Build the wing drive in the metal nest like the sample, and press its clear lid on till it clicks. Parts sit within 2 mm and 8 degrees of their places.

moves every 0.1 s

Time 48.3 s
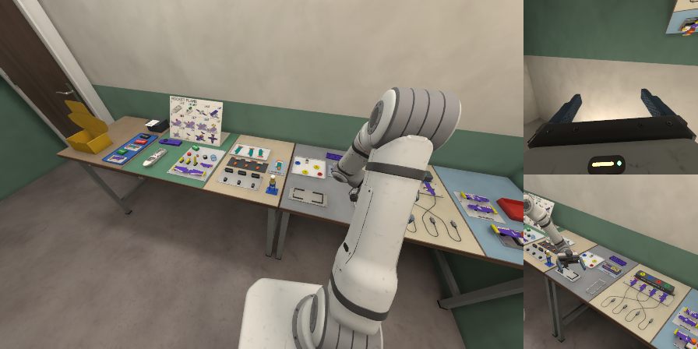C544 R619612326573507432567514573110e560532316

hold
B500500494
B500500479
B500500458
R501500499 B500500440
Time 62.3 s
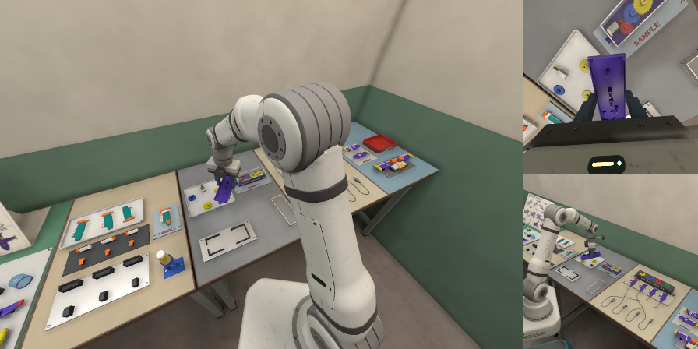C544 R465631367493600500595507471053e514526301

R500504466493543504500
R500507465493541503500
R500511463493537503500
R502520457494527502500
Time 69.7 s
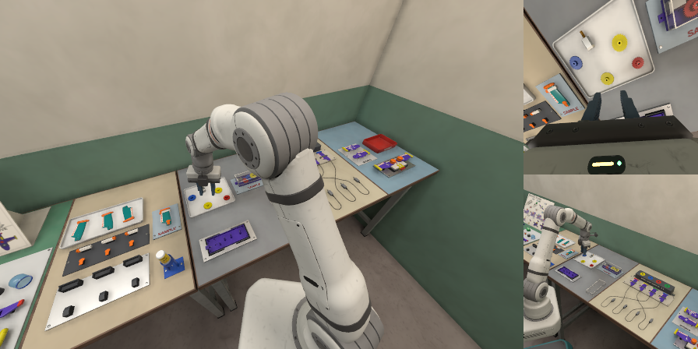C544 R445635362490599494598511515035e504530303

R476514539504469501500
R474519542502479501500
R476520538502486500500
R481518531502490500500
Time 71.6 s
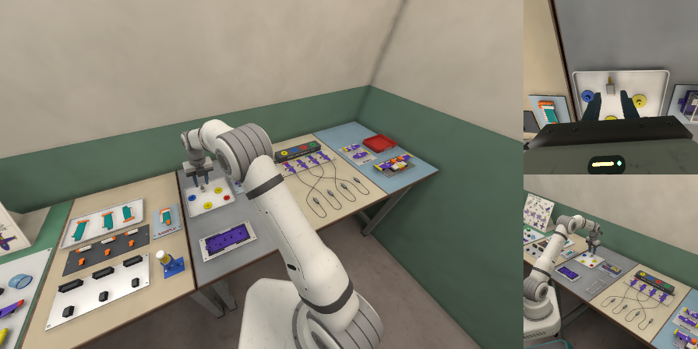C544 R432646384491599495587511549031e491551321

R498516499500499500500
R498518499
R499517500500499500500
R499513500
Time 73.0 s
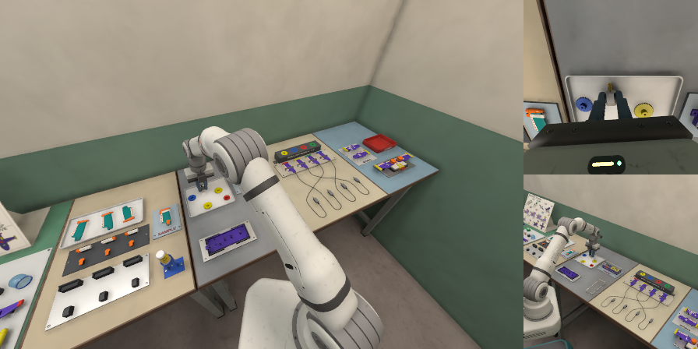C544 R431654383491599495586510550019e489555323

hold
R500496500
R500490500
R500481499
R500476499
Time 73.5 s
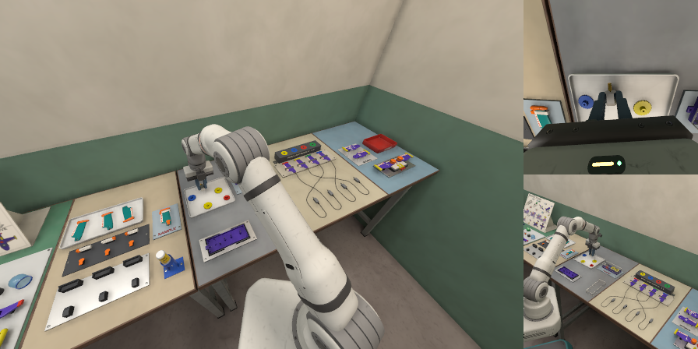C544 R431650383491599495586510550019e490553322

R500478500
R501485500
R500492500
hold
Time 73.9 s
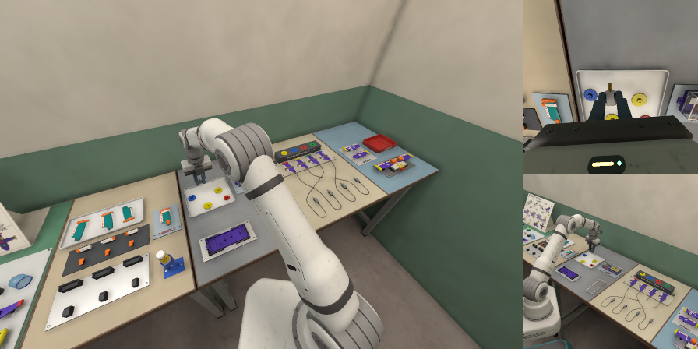C544 R431643383491599495586510550019e491551320

hold
hold
R503496493500504500500
R506492484500509499500
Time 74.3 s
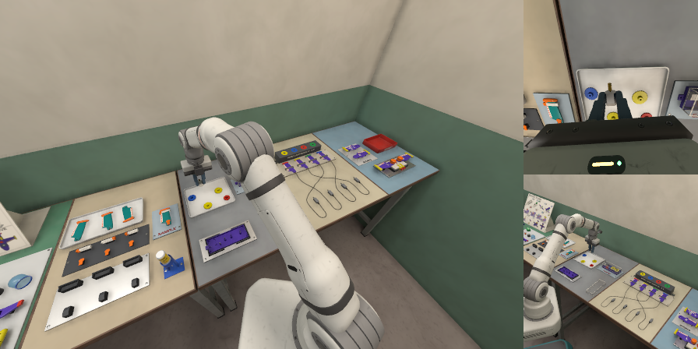C544 R432643381491599495588510546019e492550319

R511487472500514499500
R513484464500519498500
R516483458500527498500
R517486456500534498500
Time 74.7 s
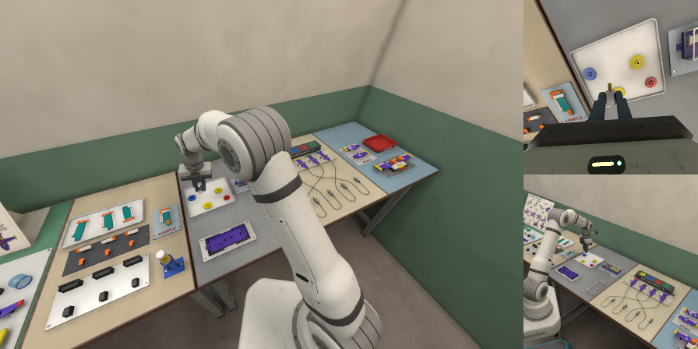C544 R438636366492600499599508514019e497537308

R516491459500539498500
R514494464500543499500
R512498467500544500500
R512500467501544500500
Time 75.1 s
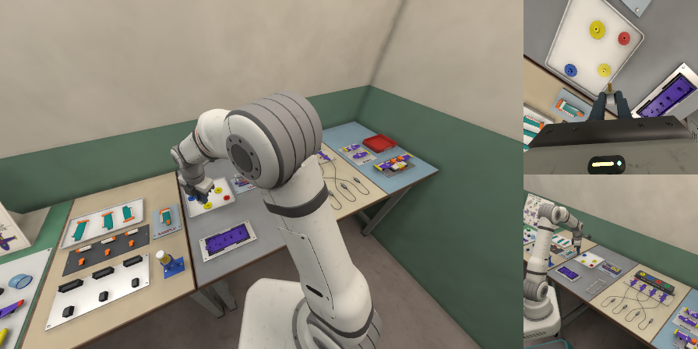C544 R444635350494600503588507454019e504527296

R513503467502544501500
R513507465502543502500
R516515459501533502500
R517522454500521502500
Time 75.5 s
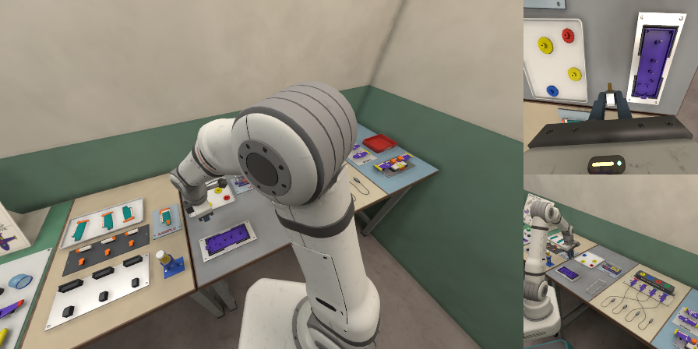C544 R450640334496600509552509415019e508522286

R515524457500512501500
R512521466500507501500
R508516478500504500500
R506510487500503500500
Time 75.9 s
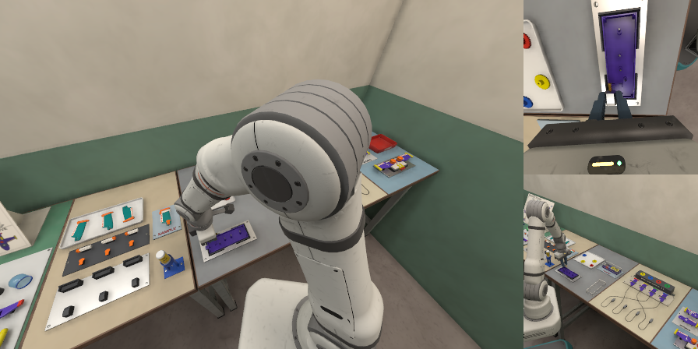C544 R455648321496599510543510410019e509520281

R502505494
R500501498
hold
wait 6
R501501499
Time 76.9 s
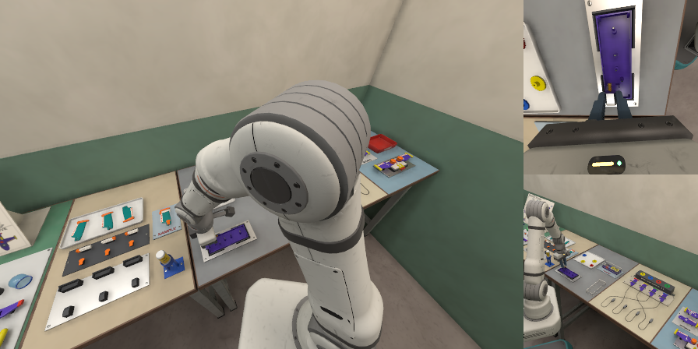C544 R455648320496599510542510410019e509520281

R501503499
R502505499
R502505498
R501505498
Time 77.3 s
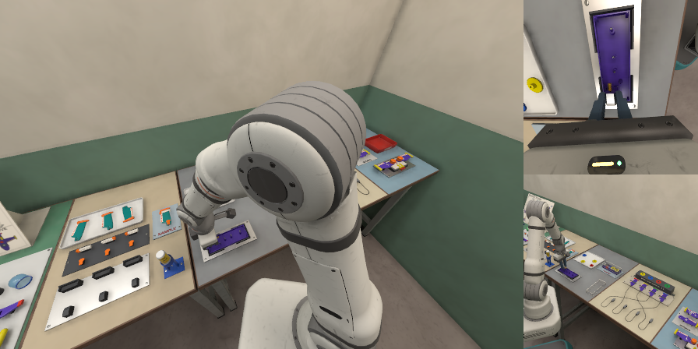C544 R456650319496599509542510410019e508521281

R500505499
R500505500
R501504500
R501504500
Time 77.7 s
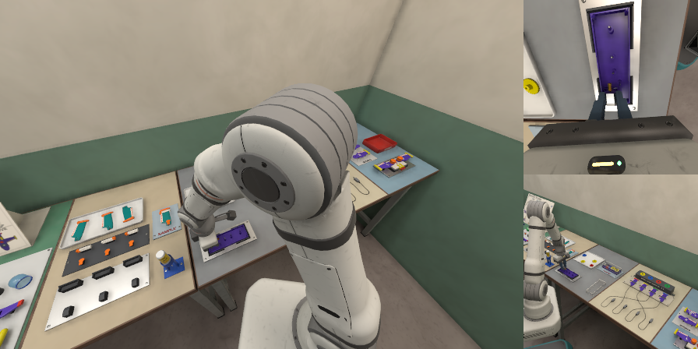C544 R456652319496599510542510410019e507521282

R500504500
R500504500
R500500500
hold
hold
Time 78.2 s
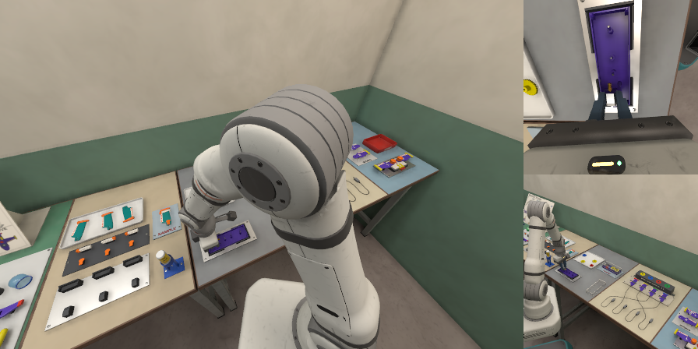C544 R456653319496599510542510410019e506522283

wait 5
R500499500500500500510
R500499500500500500507
hold
hold
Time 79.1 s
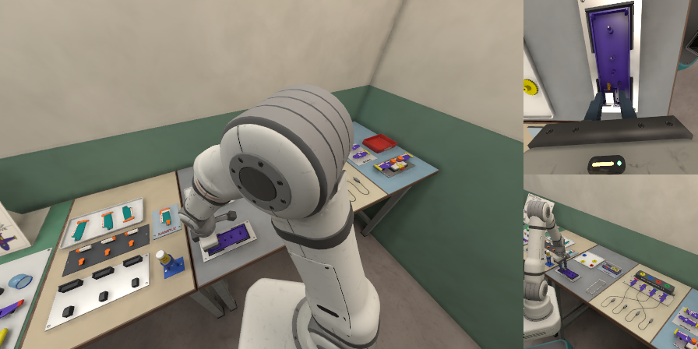C544 R456653319496599509542510410026e506522283

R500499500
R500494500
R500488502500499500500
R501480510501495500500
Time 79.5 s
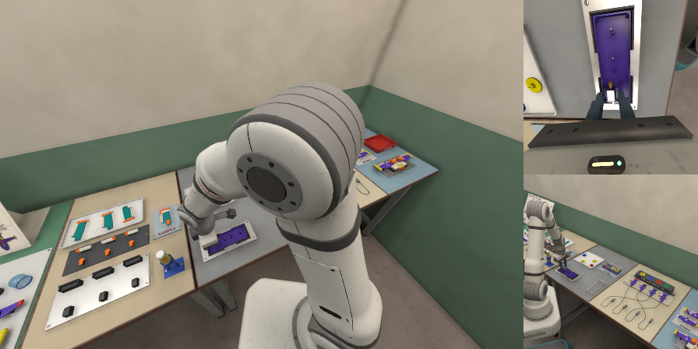C544 R456650320496599510543510411026e508521282

R502474520501490500500
R504471535503481499500
R505473545504473498500
R504482541505465498500
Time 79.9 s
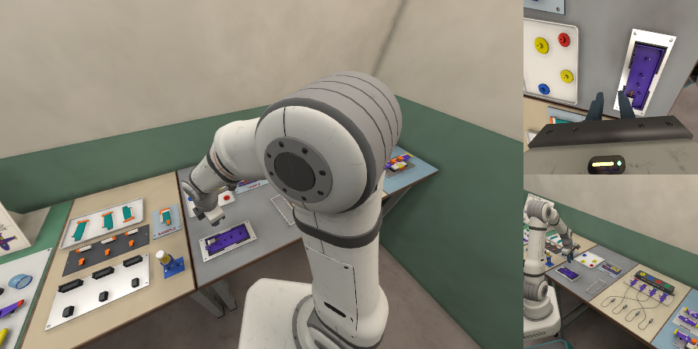C544 R458638335493599512569513429026e514519282

R503492531506460497500
R503497525508458496500
R502498525508457495500
R503500526508457495500
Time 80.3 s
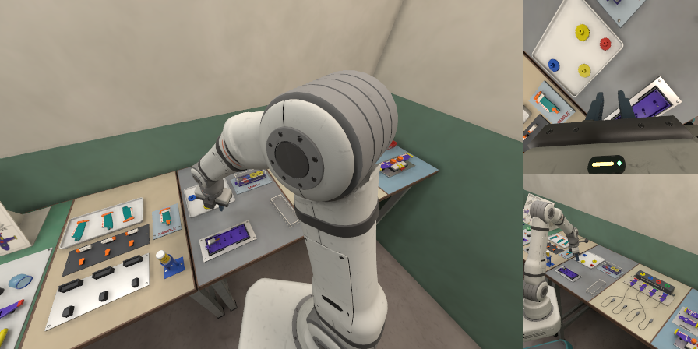C544 R459637347490598517598513485026e515520286

R503504528508459494500
R503509533509463494500
R503513537508467494500
R505516537506477495500
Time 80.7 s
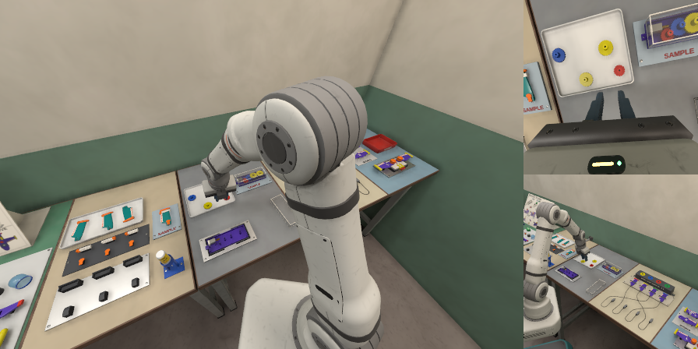C544 R460641361487597522593504537026e513523293

R505517534504486497500
R503514524503492498500
R502509515502496499500
R501503506
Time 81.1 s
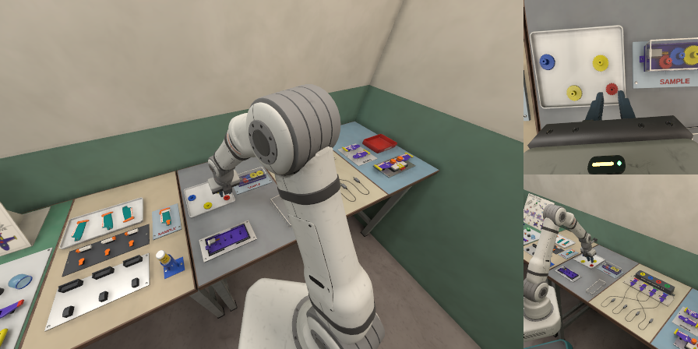C544 R462646370487596524589500547026e510527301

hold
R500500500500500500500
hold
R500500500
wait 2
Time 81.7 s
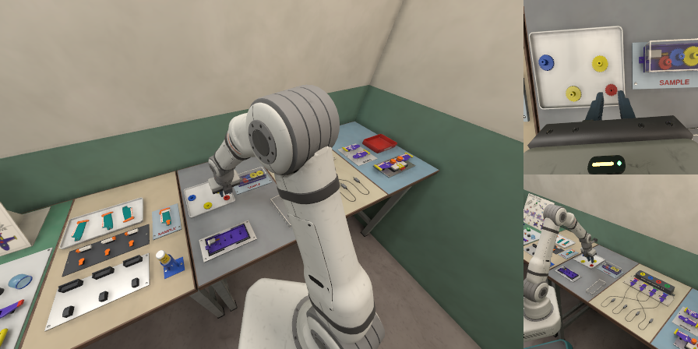C544 R462646370487596524589500547026e510527302

hold
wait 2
R500507501500500500496
R500513502
R499516503
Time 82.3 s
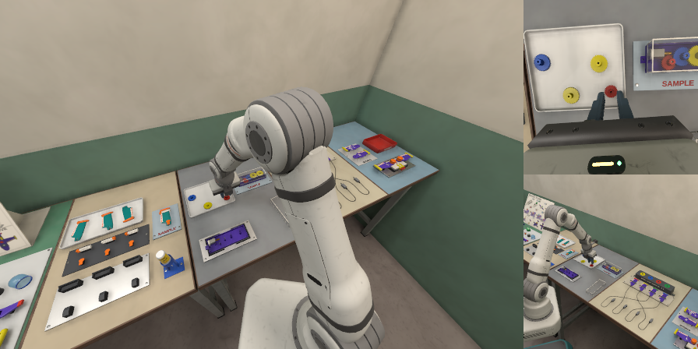C544 R462650371487596524589500546022e509529303

R499515502
R500511501
R500506500
hold
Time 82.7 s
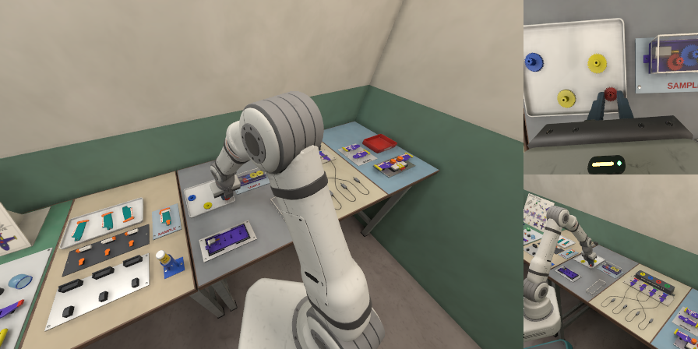C544 R461654372487596524589500546022e507531306

hold
R500500500500500500478
hold
hold
hold
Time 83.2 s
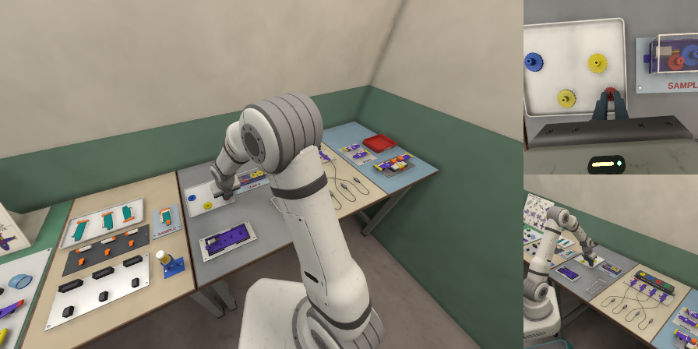C544 R461654371487596524589500546011e507531306

hold
hold
R500499500
R500496500
R500490500
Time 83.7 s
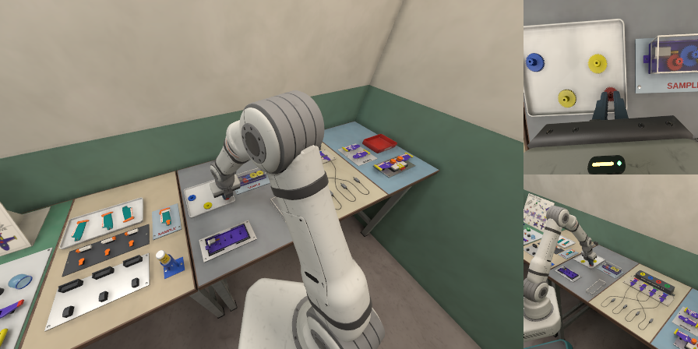C544 R461653371487596524589500546010e507531306

R500482500
R500476500
R500478500
R500484500
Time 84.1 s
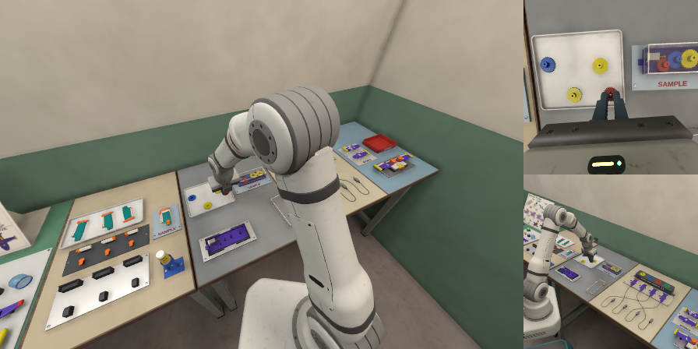C544 R461644372487596524589500547010e510527302

R500492500
hold
hold
R500497493500499500500
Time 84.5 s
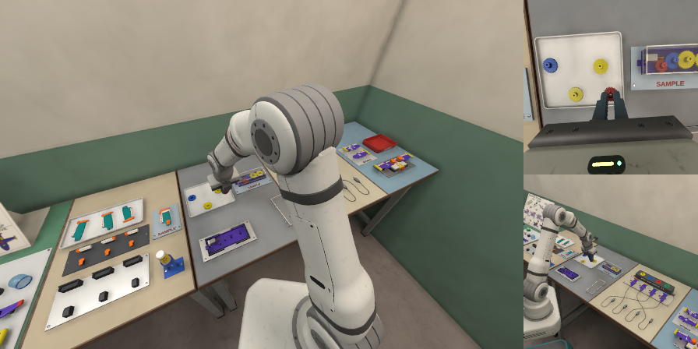C544 R461643371487596524588500547010e511527301

R501494485500497500500
R501489475500495500500
R501488467500494500500
R501487457500491500500
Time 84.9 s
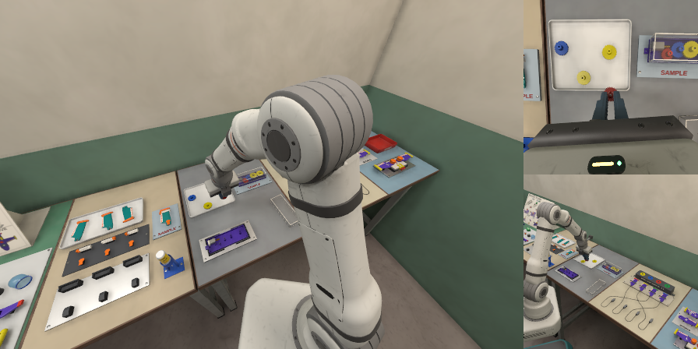C544 R462639359485596524585500553010e514522293

R501489450500488500500
R501495446499486500500
R501502445499485500500
R501510447499486500500
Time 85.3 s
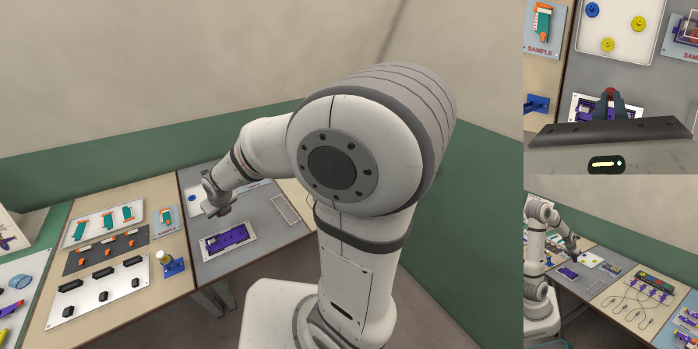C544 R462638337481596520572500570010e521517280

R502516450500487500500
R501519459500490500500
R501517468499492500500
R500512479499495500500
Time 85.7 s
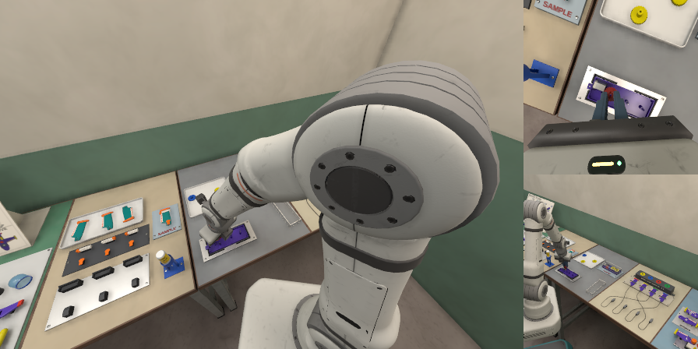C544 R463645320478596517561500579010e521516275

R500508488499497500500
R500504494500498500500
hold
hold
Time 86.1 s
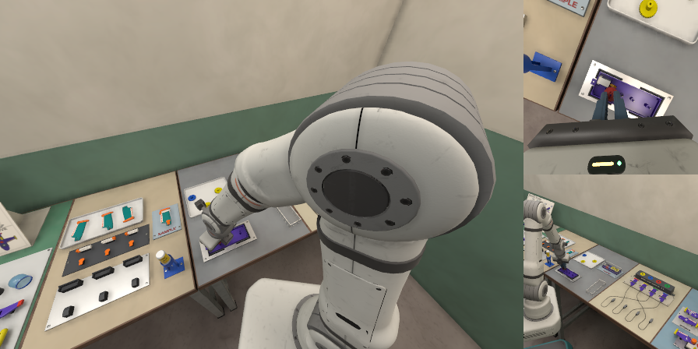C544 R463646318478596517559500580010e520516275

hold
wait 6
R501502499
R502504498
R503505498
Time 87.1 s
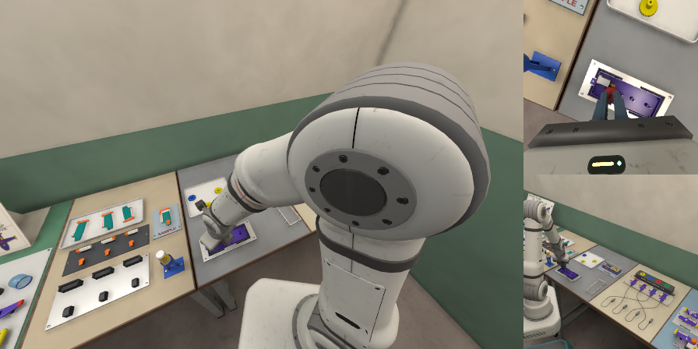C544 R463647318478596517560500580010e520516275

R502505499
R500505500
R499504501
R500504500
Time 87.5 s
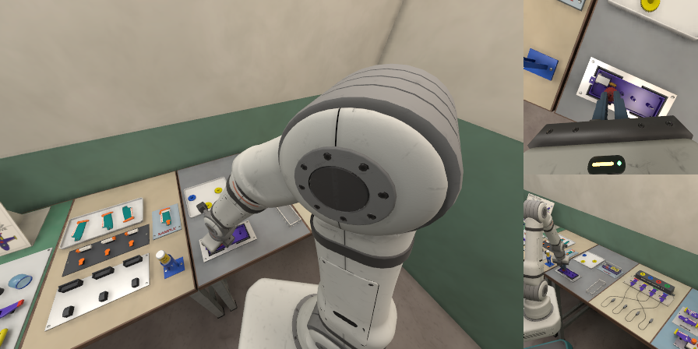C544 R464649318478596517560500580010e519517277

R500505500
R500506500
R500505500
R500504500
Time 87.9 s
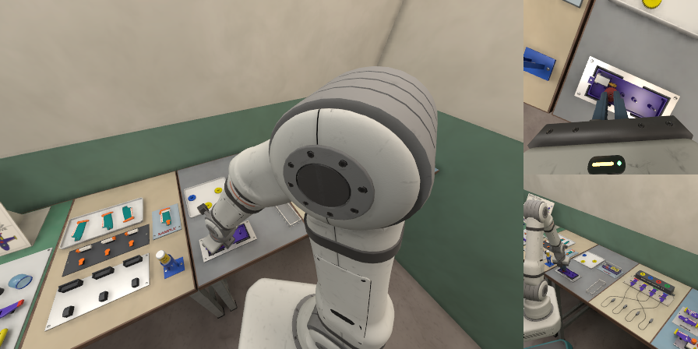C544 R464651318478596517560500580010e517517278

R500500500
hold
hold
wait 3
R500499500500500500510
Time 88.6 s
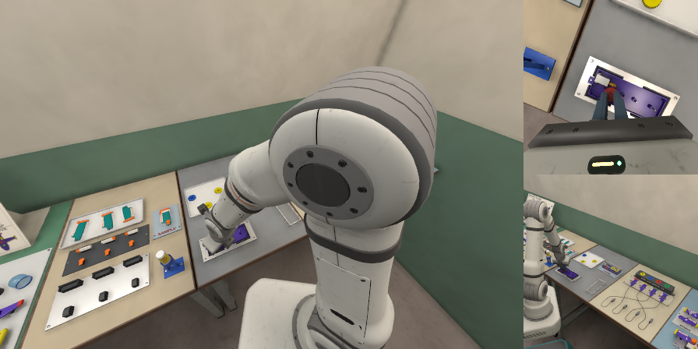C544 R464651318478596517560500580010e517517278

R500499500500500500507
R500500500
hold
R500498500
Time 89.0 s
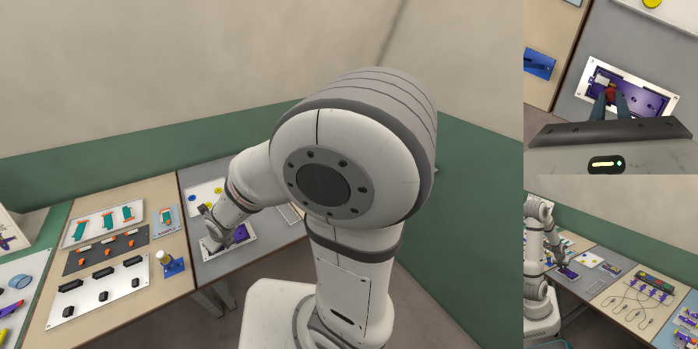C544 R464651318478596517560500580017e517517278

R500493500
R498487503
R492479511
R484474521500501500503
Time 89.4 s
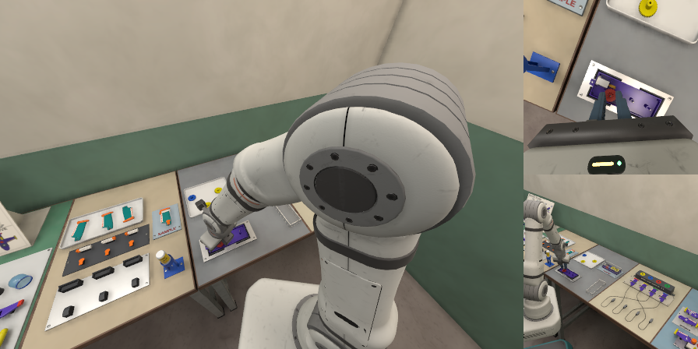C544 R462646320478596517559500580017e520516276

R475472532
R468475541500499500506
R464481548500497500500
R462490550501496501500
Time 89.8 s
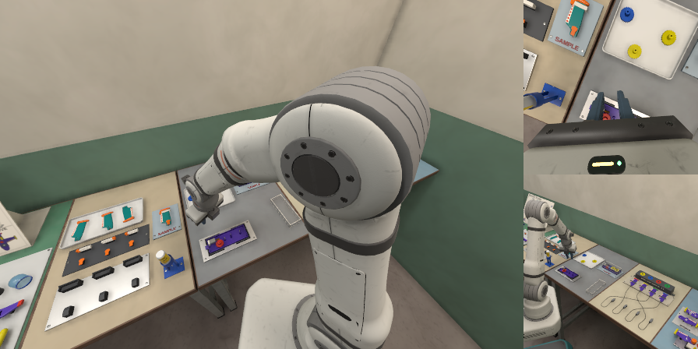C544 R449635336477596516558500581023e516518282

R461499550501494501500
R461507549501494501500
R463515548501496501500
R466521544501498501503
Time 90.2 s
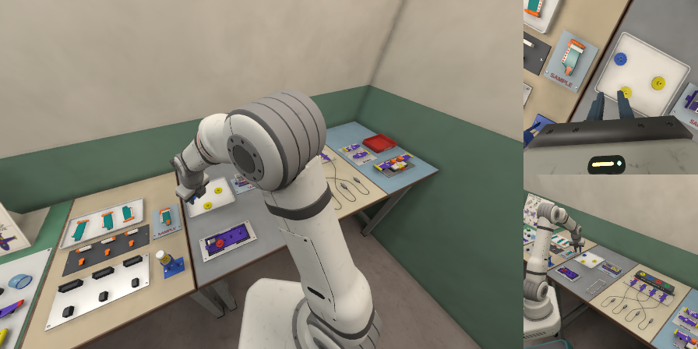C544 R433637357475596515552500585023e502528297

R472522536
R479519527
R487513517
R492508510
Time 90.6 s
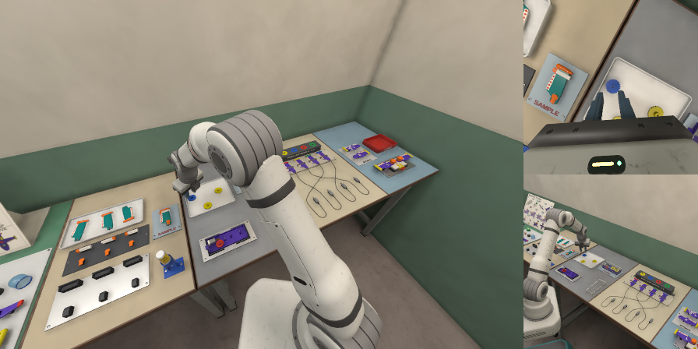C544 R423645369475596515551500586026e494539307

hold
R499501501
hold
hold
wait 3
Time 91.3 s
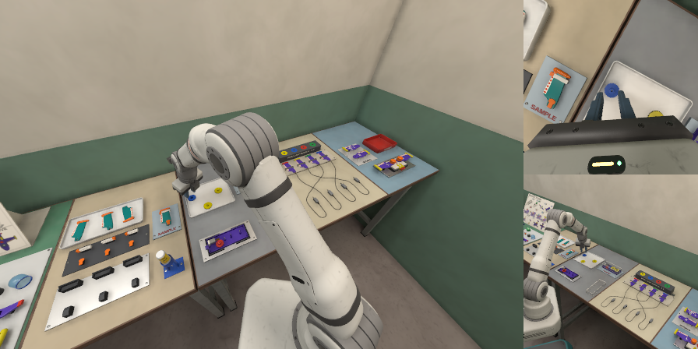C544 R422646371475596515551500586026e493540308

hold
hold
R499506501500500500496
R499513502
R498517503
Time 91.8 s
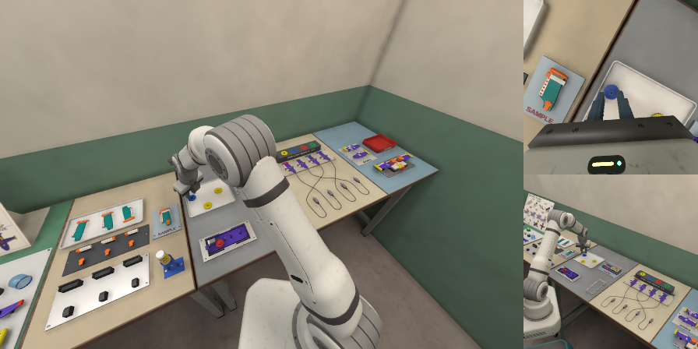C544 R422650371475596515551500586022e492541309

R499515502
R499510501
R500506500
hold
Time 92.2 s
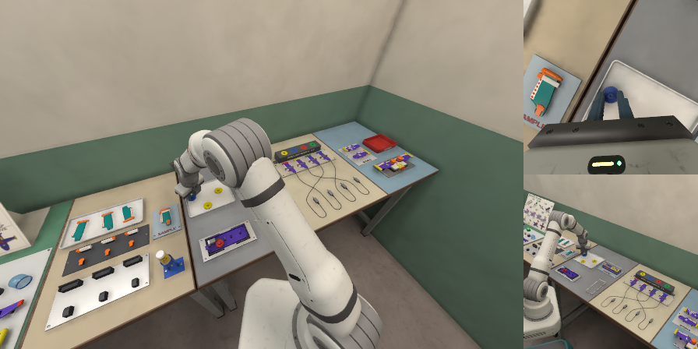C544 R422654372475596515552500586022e490543310

hold
R500500500500500500478
hold
hold
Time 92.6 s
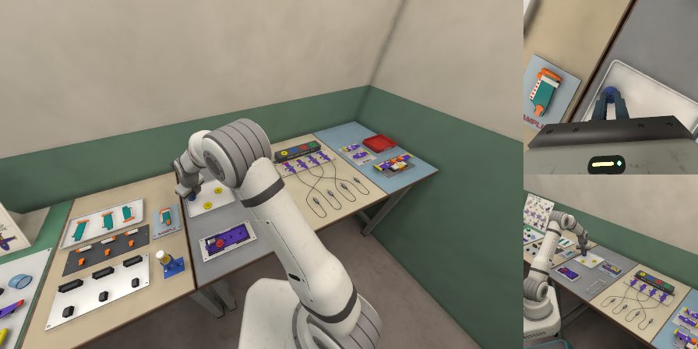C544 R422654372475596515552500586011e490544310

hold
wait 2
R500499499
R500495499
R500490500
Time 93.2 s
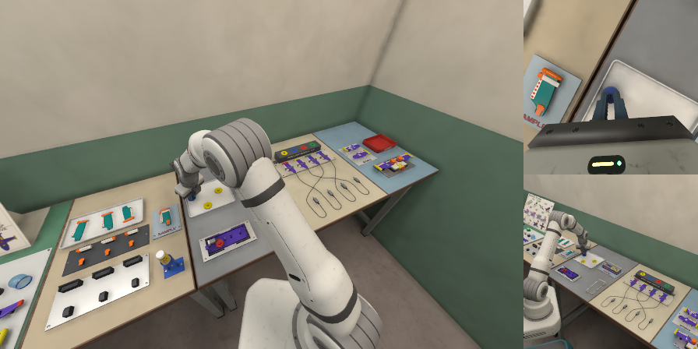C544 R422653372475596515552500586010e490543310

R500482500
R500476500
R500478500
R500485500
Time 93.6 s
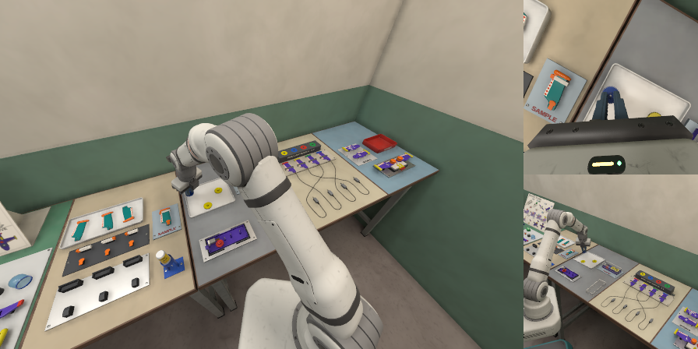C544 R422645372475595515552500586010e492540308

R500493500
R500497500
hold
hold
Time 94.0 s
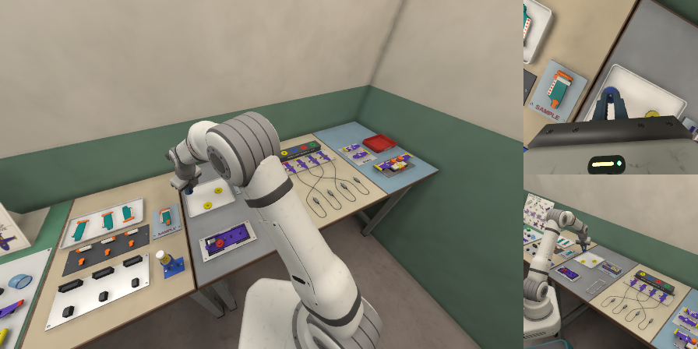C544 R422643372475596515551500586010e493539307

R505497495500499500500
R510493489500498500500
R518488481500497500500
R523486475500496500500
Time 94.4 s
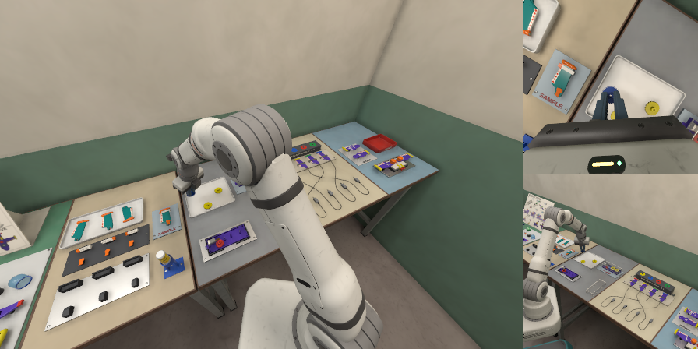C544 R427640366474595515548500587010e497535304

R530485467500494500500
R535485462499492499500
R538489459499489499500
R538494458499486499500
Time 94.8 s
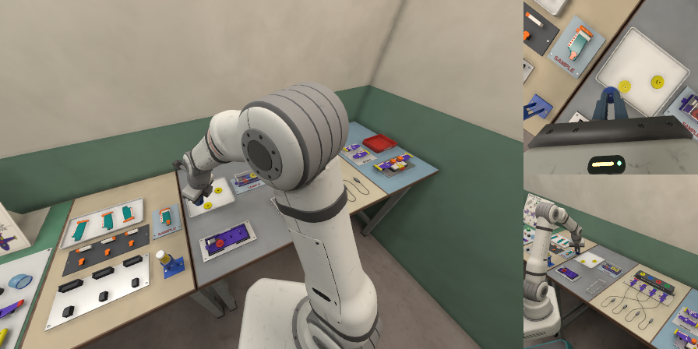C544 R442634350472596511536500593010e509524292

R538501458499485500500
R538507458500485500500
R538514460500489500500
R535518462500493500500
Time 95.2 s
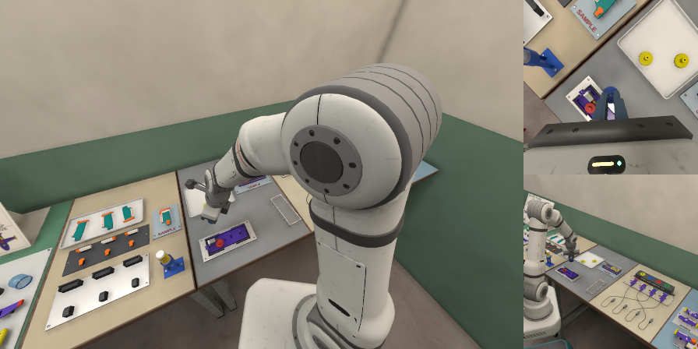C544 R458638332470595506518500598010e520518282

R529518469499496500500
R522516476499497499500
R515512484500498499500
R510508489
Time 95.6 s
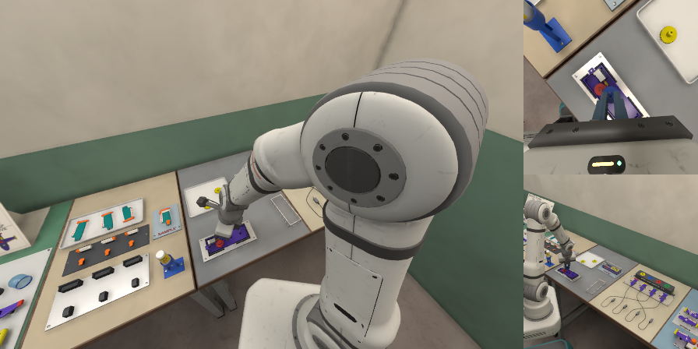C544 R467645323471596505514500599010e523516279

hold
hold
hold
R500500500
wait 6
R500502500
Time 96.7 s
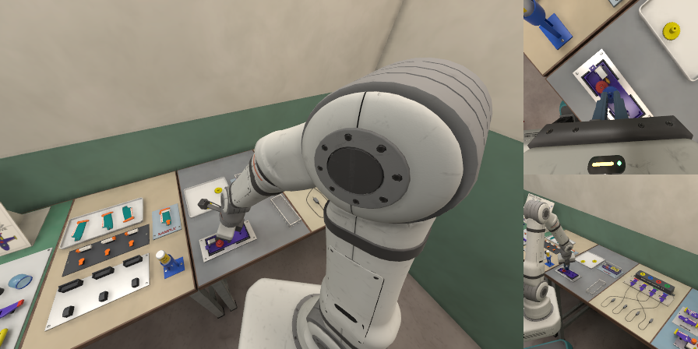C544 R467645322471596504515500599010e524516278

R499504501
R499505501
R500505500
R500505500
